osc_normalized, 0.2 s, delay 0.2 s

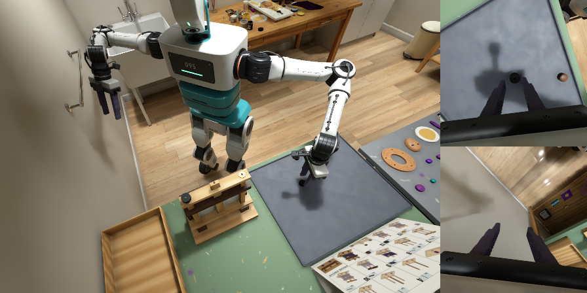R 375 -330 265, 35 0 -94, 0 100 0, 66. L 204 549 60, 0 0 -100, -83 -55 0, 40. Base. Camera 715 474 906, -49 -33 -81, -47 88 -8

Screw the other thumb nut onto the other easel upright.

[0.000, 0.000, 0.000, 0.000, 0.000, 0.000, -0.04, -0.004, -0.009, -0.052, 0.000, 0.000, 0.000, 0.38, 0.000, 0.000, 0.000]
